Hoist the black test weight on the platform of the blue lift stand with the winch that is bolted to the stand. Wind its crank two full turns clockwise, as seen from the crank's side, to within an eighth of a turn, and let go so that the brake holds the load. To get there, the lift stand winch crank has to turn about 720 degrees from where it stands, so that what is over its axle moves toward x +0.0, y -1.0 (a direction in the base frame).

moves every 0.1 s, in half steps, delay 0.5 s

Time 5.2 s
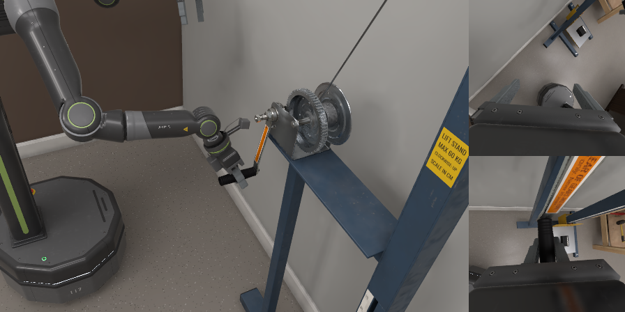C542 R517724473548587491542468415027e419665463 L473684628517590460458470414110e398663638

R454446589505500503500
R458434582507500502500
R460424575507498502500
R466414565507498502500
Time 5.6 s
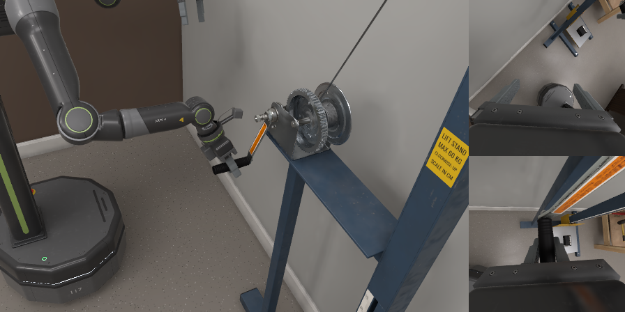C542 R511722485548587491541468415027e416668464 L474684628516590460458470414110e398663638

R470406558508500504500
R474398546508500504500
R482394535507500502500
R488390521507498502500
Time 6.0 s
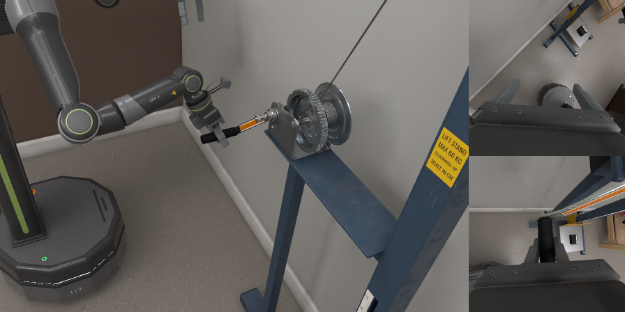C542 R501708505546589494542472414027e415672469 L474684628516590460458469414110e398663638

R493386511
R499386496502500499500
R505388484
R512392471
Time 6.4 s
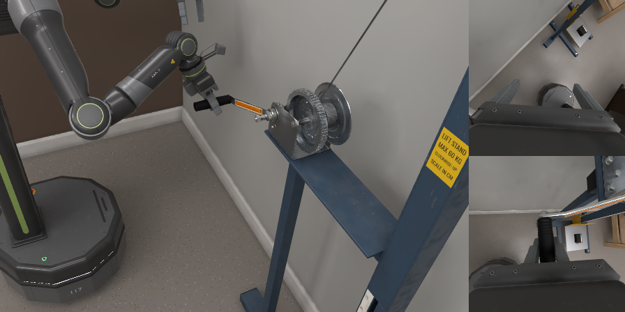C542 R496687515543590498542478412027e424666468 L474684628516590460458470414110e398664638

R519396459499498496500
R525402446496498495500
R529412437494500495500
R534424427494500494500
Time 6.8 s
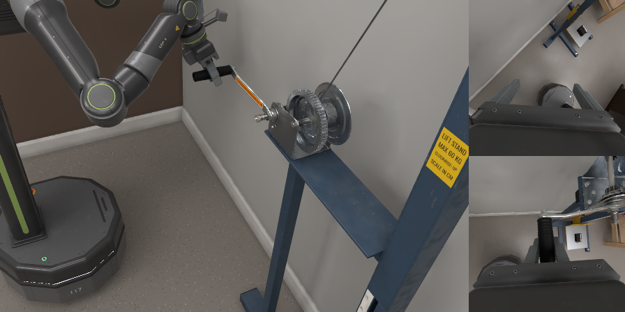C542 R497664514542591501543481412027e435647461 L474684628516590460458470414110e398664638

R538434419492500494500
R542446412492500494500
R543458407492500494500
R544474405494502495500
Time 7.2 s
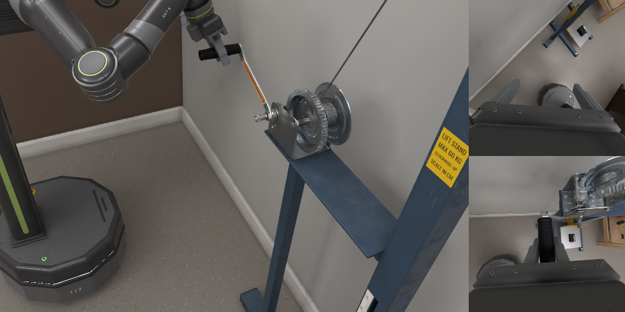C542 R502644502543590499543478412027e436623452 L473684628517590460458470414110e398663638

R543482403494502495500
R545498402
R544512405495502497500
R541526410
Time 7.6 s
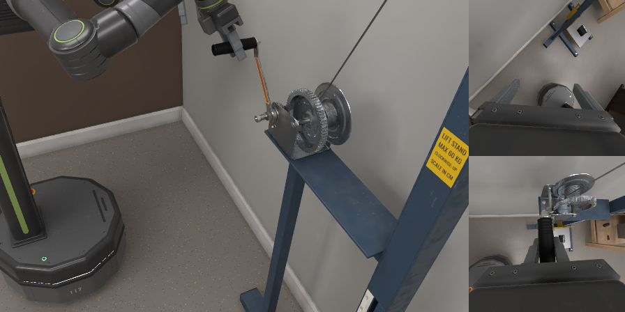C542 R510633486546589495543473414027e431610447 L473684628517590460458470414110e398663638

R540538414
R538552419
R536564426497502497500
R531574436
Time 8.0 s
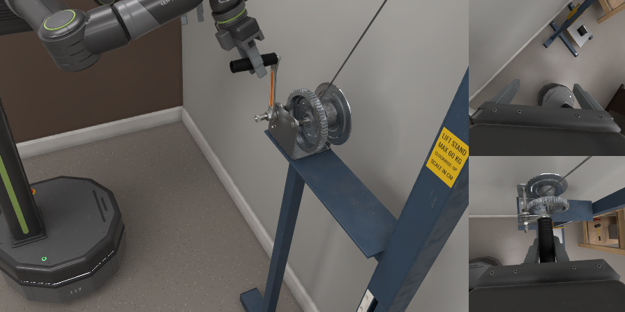C542 R522633462547588492542470415027e429606446 L473684628517590460458470414110e398663638

R527584444
R520594456
R515596468497502499500
R509590481497500499500
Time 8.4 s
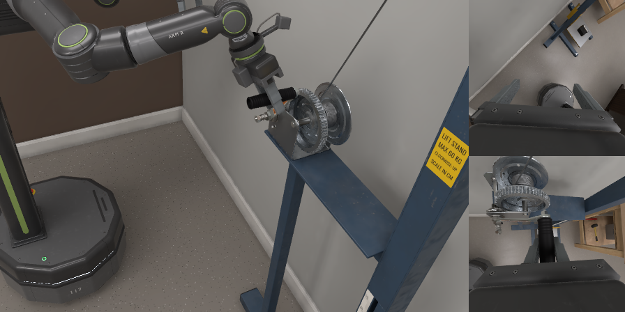C542 R530642446547588491542469415027e432613448 L473684628517590460458470414110e398663638

R502576493
R498544501
hold
hold
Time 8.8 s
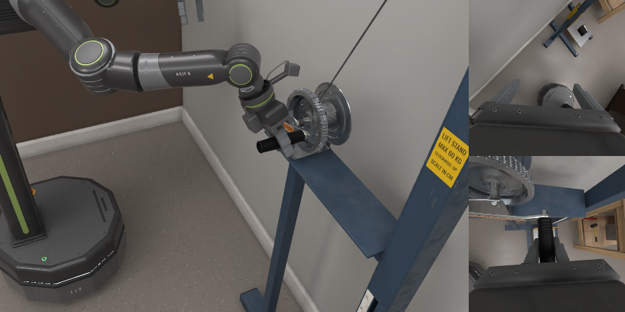C542 R535661434548587490542467415027e437623453 L473684628517590460458470414110e398663638

hold
R495532506
R494566508
R491592518500500500500
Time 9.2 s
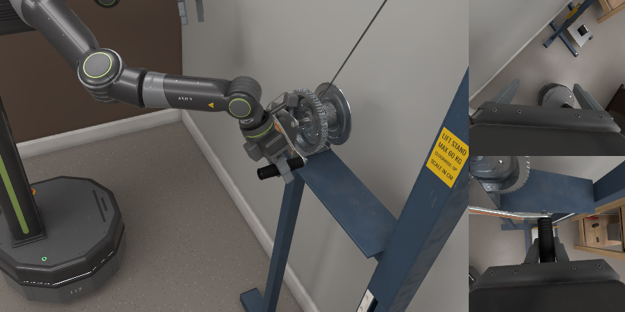C542 R537675432549587489542466416027e438630456 L473684628517590460458470414110e398663638

R484600528 L498498501
R478600543
R471594555
R466586567503500501500
R461576577
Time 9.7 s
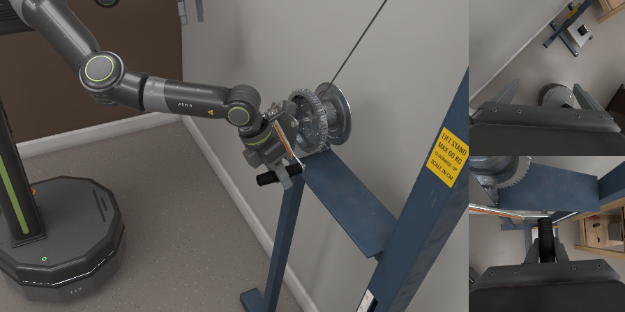C542 R536684432549587489542466416027e438636458 L473684628517590460458470414110e398663638

R456564587503500501500
R454552594503500501500
R451536599
R448524604503500501500
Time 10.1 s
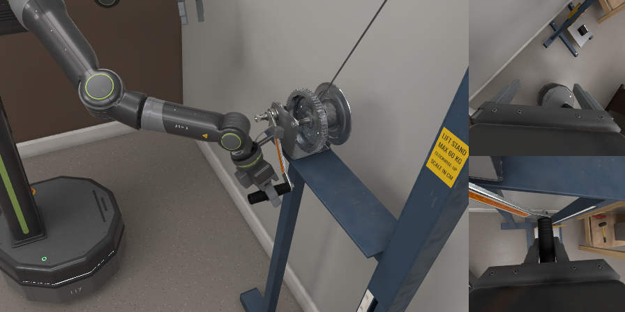C542 R533704439549586489541466416027e434646460 L474684628517590460458470414110e398663638

R447508606
R447494606
R448478604503498501500
R450466601 L494498502
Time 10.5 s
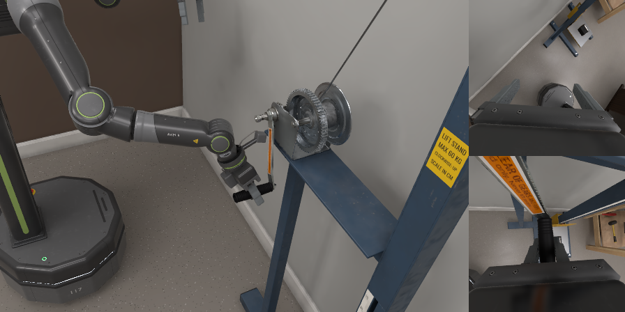C542 R524721459548587490541467415027e423660461 L474684628516590460458470414110e398663638

R452450596504498501500
R454440589505498503500
R458428582505498503500
R462416574507498502500
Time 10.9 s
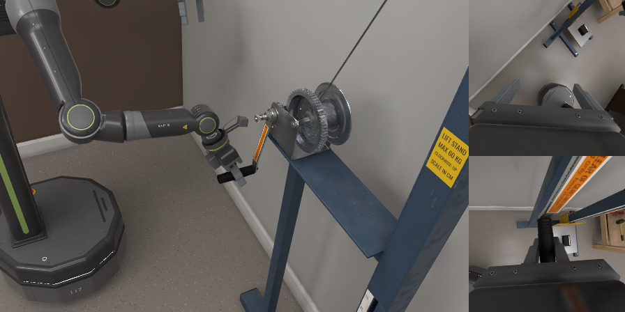C542 R513723481548587490541468415027e415668464 L474684628516590460458470414110e398664638

R468406564507498502500
R473400554507498502500
R477394541508498504500
R482388531509498503500
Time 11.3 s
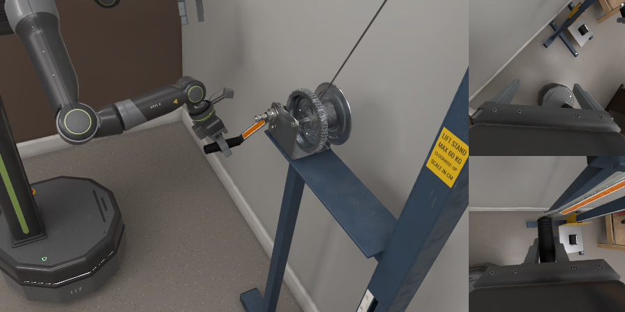C542 R503713500546588493542471414027e414672468 L474684628516590460458469414110e398663638

R490384516
R497382503504498501500
R503384489
R510386478 L496498499
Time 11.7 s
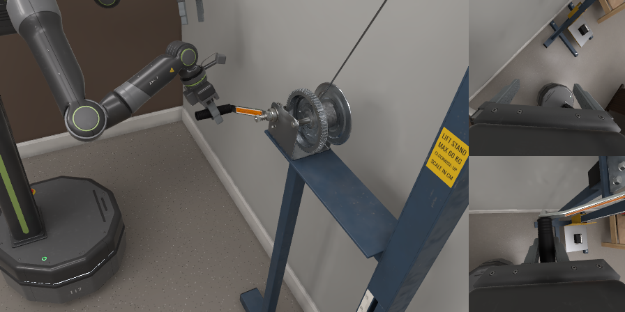C542 R498696512545589496542475413027e420670469 L474684628516590460458470414110e398663638

R516390464
R521396452497498497500
R527404439494500494500
R533414431494500494500
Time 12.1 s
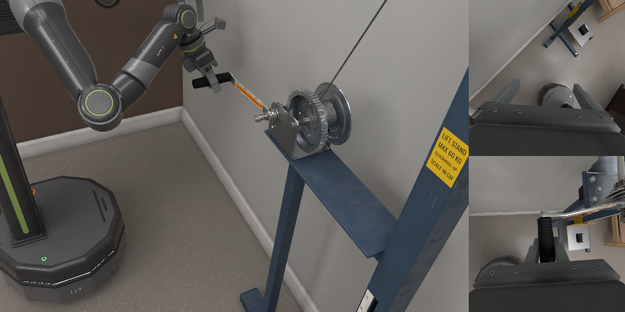C542 R496672515542591501543481412027e432655464 L474684628517590460458470414110e398663638

R537426422492500494500
R540438414492500494500
R544450407492500494500
R545464402494500494500 L499498503
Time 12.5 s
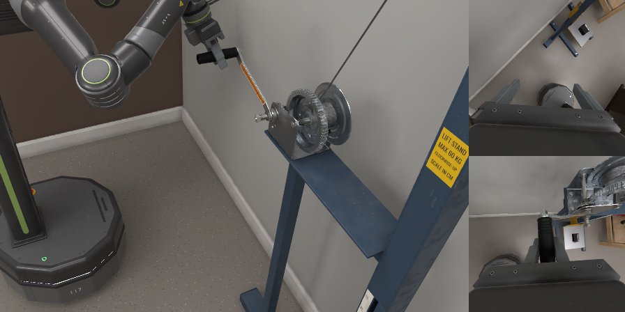C542 R500650507542591500543480412027e436631454 L474684628517590460458470414110e398664638

R547480402494502495500
R546494400494502495500
R547510402
R546524404
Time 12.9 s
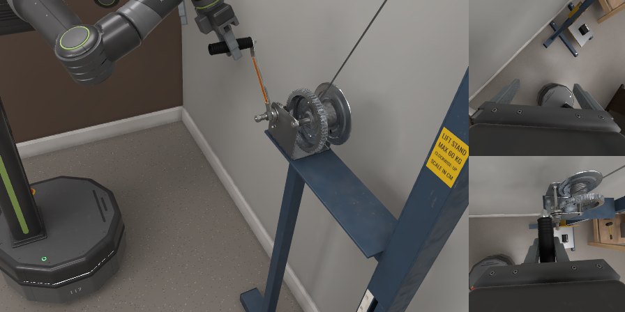C542 R509634488545589495543474414027e431608447 L473684628517590460458470414110e398663638

R544538411497502497500
R541550416
R537564424
R533576431497500499500
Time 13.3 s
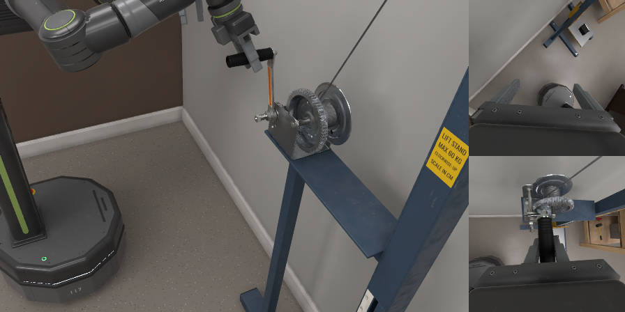C542 R520632466547588492542470415027e429606445 L473684628517590460458470414110e398663638

R528586443
R523594453497502499500
R517602466497502499500
R512608477497502499500
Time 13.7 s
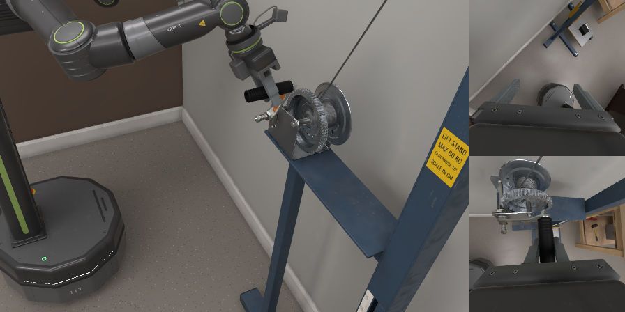C542 R528640449547588491542469415027e432612447 L473684628517590460458470414110e398663638

R504610492497500499500
R497610505
R491612519
R485608532
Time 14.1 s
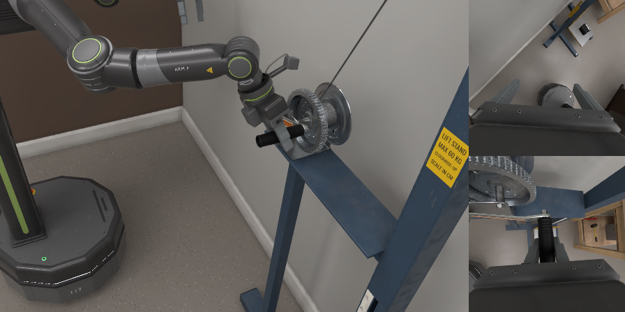C542 R535661434548587490542467415027e438625454 L473684628517590460458470414110e398663638

R477602547
R472594559
R465584569503500501500
R462576579
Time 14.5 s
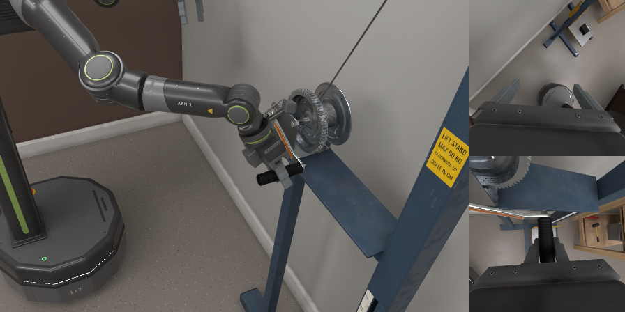C542 R536685432549586489541466416027e438637458 L473684628517590460458470414110e398663638

R457564591503500501500
R452552596503500503500
R450534601
R450520601503500501500
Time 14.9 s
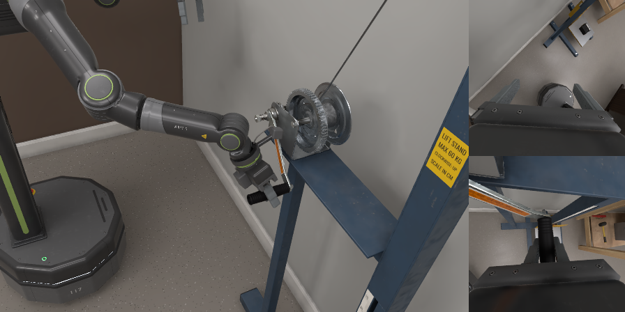C542 R533705440549586489541465416027e434647460 L474684628517590460458470414110e398663638

R460506586
R471498561503498501500
R483494534
R493492517
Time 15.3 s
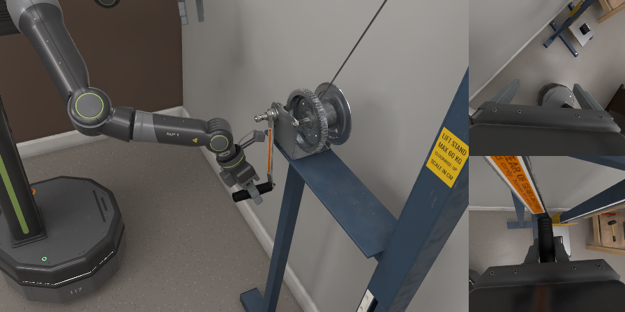C542 R523721459548587490541467415027e422661461 L474684628516590460458470414110e398663638

hold
hold
R497498505502498499540
R499498504500498500540
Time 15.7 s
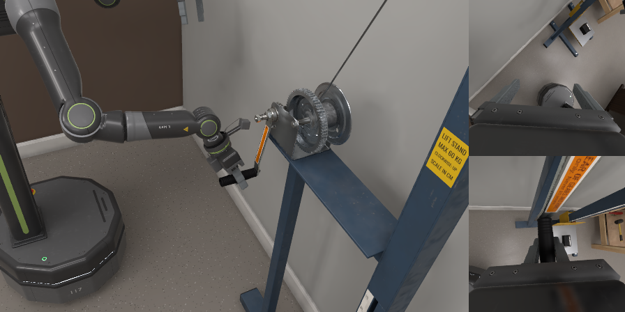C542 R516723474548587490541468415027e418666463 L473684628517590460458470414110e398664638

R499498503500500500540
R499498503500500500540
R499498503500498500536
R497496503
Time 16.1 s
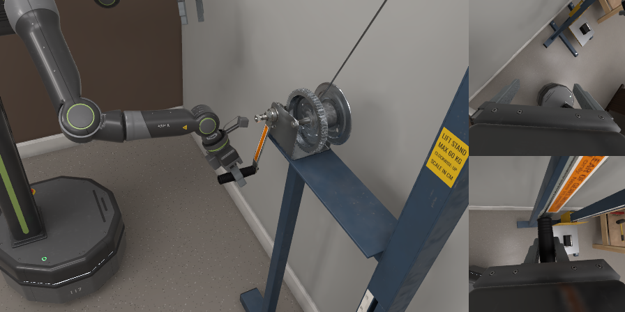C542 R516723474548587490541468415026e418666463 L474684628516590460458470414110e398663638

R491486499
R487474498
R475456499
R458440500
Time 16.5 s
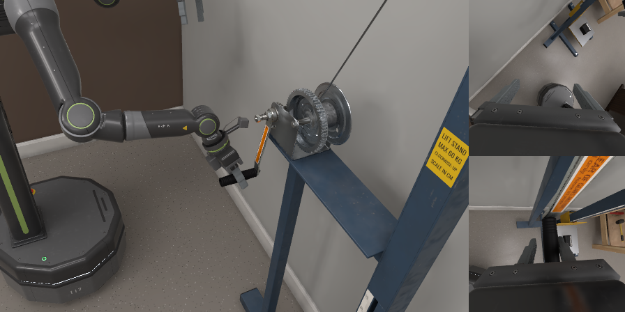C542 R516724474548587490541468415049e418666463 L473684628517590460458470414110e398663638

R441430497
R426428491
R412436481
R408450474
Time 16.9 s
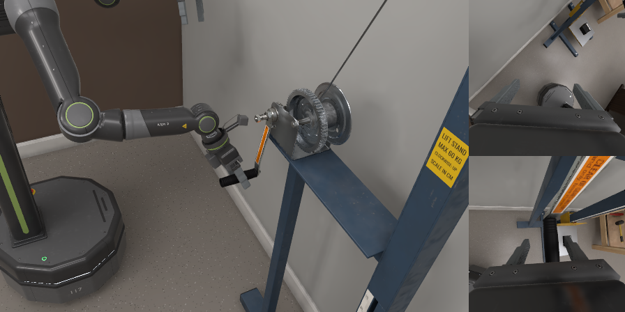C542 R515720474548587491542468415071e417662459 L474684628517590460458470414110e398663638

R414466472
R427478474
R456488486
hold
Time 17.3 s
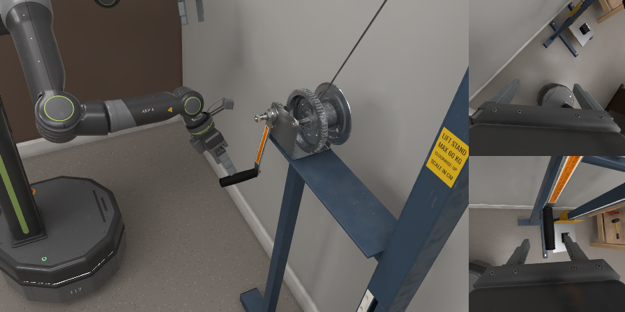C542 R501705473548587491542468415071e408644443 L473684628517590460458469414110e398663638

hold
hold
L496498499
hold
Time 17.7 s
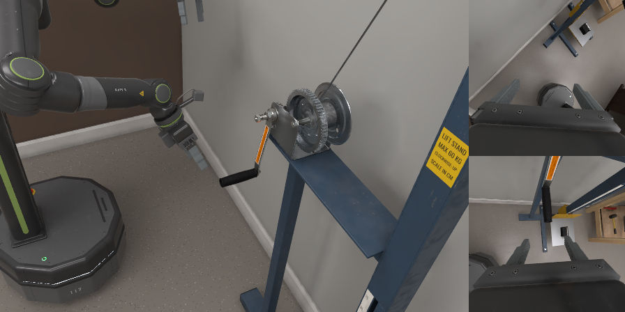C542 R484699467548587491542468415071e404618434 L473684628517590460458470414110e398663638

hold
hold
hold
hold
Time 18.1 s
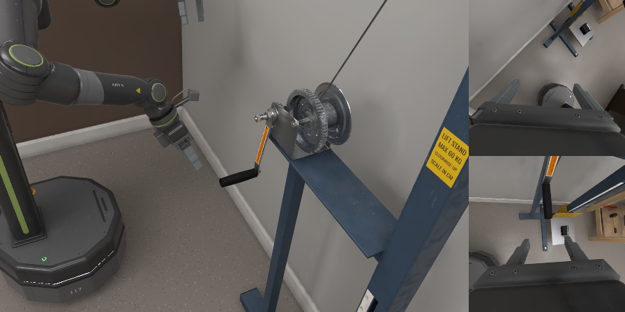C542 R484699467548587491542468415071e404617434 L474684628517590460458470414110e398663638

hold
hold
hold
hold
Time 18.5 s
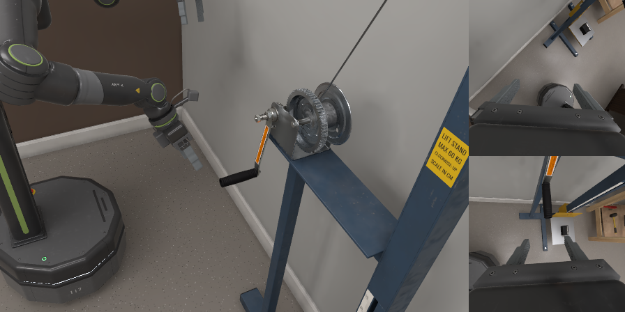C542 R484699467548587491542468415071e404617434 L473684628517590460458470414110e398663638

hold
hold
hold
hold
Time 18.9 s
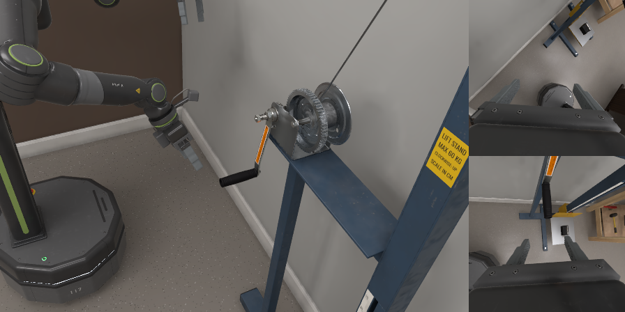C542 R484699467548587491542468415071e404617434 L473684628517590460458470414110e398663638

hold
hold
hold
hold
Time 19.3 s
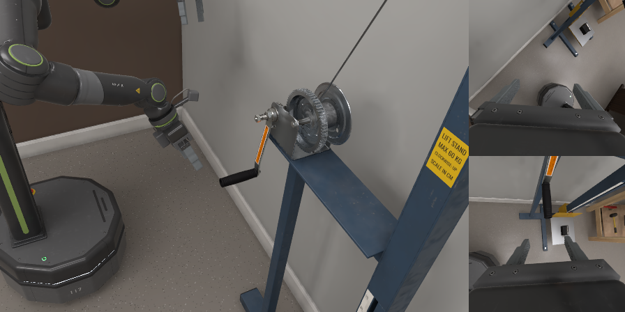C542 R484699467548587491542468415071e404617434 L473684628517590460458470414110e398663638

done
